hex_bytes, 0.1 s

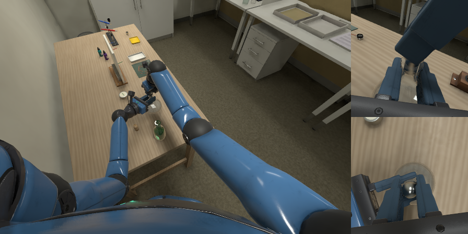R -141 614 580, -29 91 31, 73 0 69, 23. L -139 666 580, 58 25 78, 80 0 -60, 26. Camera 765, 0 83 56, 100 0 0

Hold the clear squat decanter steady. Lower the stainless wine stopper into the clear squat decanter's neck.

7F2802821800800800FFF800800800800800800FFF
